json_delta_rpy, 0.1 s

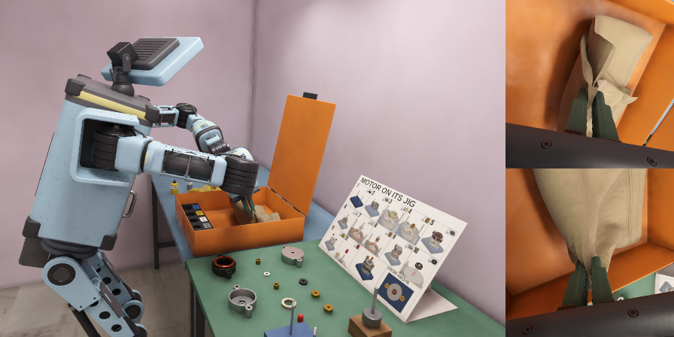R 508 -76 115, 36 -5 -93, 93 3 36, 7. L 506 103 118, 37 -4 -93, 93 3 37, 8. Base. Camera 54 -1219 642, 35 89 -28, 93 -35 5

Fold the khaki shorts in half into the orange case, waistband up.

{"right": {"position": {"x": -7.7, "y": 0.1, "z": -6.4}, "rotation": {"roll": -0.1, "pitch": 0.5, "yaw": 0.0}, "grip": 0.05}, "left": {"position": {"x": -7.6, "y": 0.1, "z": -6.5}, "rotation": {"roll": -0.1, "pitch": 0.5, "yaw": 0.0}, "grip": 0.05}}
